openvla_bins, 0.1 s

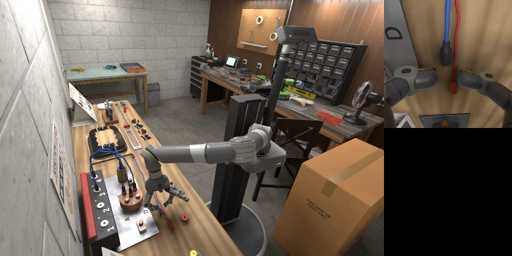R -148 386 967, 12 95 27, 90 -22 38, 23, tips 0 -24 158, 30 125 157, 0 22 160, -30 124 157. Base. Camera 867, 5 -87 -49

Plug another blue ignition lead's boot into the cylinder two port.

128 132 129 128 128 128 46 128 127 128 128 128 128 128 129 128 128 128 128 128 128 128
